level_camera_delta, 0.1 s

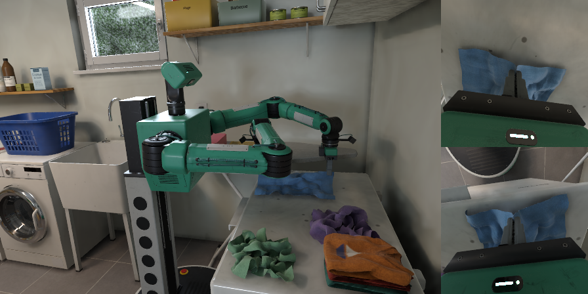R 164 481 1317, 0 100 2, 23 -2 97, 2. L 447 482 1247, 0 100 1, -23 0 -97, 2. Base. Camera 551, -2 26 97, 100 6 0

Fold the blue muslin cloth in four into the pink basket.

R500472501500500500499 L500471501500500500498 B500500500
